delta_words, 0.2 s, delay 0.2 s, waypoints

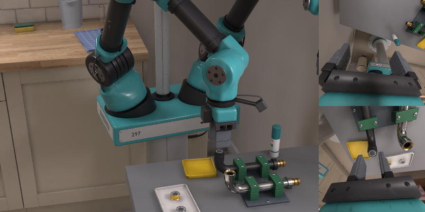R 144 604 1092, 0 100 0, 18 0 -98, 33. L 473 468 1219, 0 100 0, -95 0 -32, 94. Camera 730, -1 42 91, 100 2 0

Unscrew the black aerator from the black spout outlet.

R right 1 down 25 near 1 ccw 1 L right 0
